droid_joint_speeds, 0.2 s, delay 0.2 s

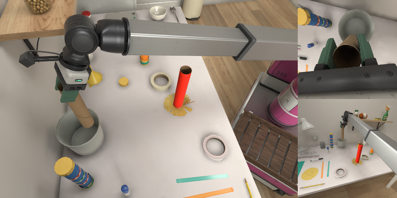R joints 38 106 365 354 9 -75 164, 986 -780 366, 49 -19 -85, -38 -93 -1, 39. Camera 1097 -403 812, -44 -32 -84, -59 81 0

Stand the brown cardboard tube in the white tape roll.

[-0.07, 0.02, -0.107, -0.107, 0.01, -0.02, -0.03, 0.60]
